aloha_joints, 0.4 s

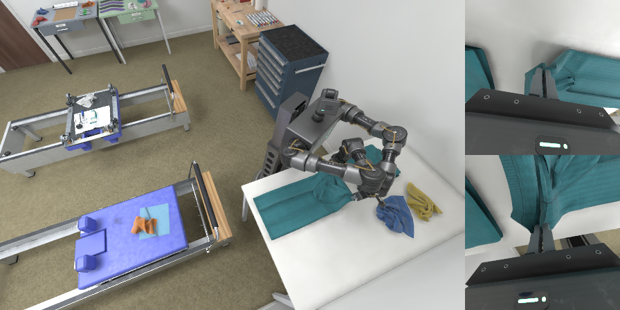R joints 107 -8 -93 131 -70 10 74, 272 17 929, -7 4 -100, -41 -91 -1, 4. L joints 108 -15 -111 73 -71 34 -27, 480 -75 927, -16 1 -99, -41 -91 6, 4. Torso joints 677. Base. Camera 269 -890 2081, -40 37 -84, 71 71 -2
[1.886, -0.253, -1.943, 1.272, -1.238, 0.585, -0.463, 0.04, 1.868, -0.132, -1.628, 2.288, -1.229, 0.172, 1.300, 0.04, 0.677, 0.000, 0.000, 0.000]

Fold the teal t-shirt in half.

[1.980, -0.324, -1.960, 1.213, -1.224, 0.727, -0.447, 0.04, 1.933, -0.037, -1.530, 2.392, -1.206, 0.273, 1.354, 0.03, 0.676, 0.000, 0.000, 0.000]
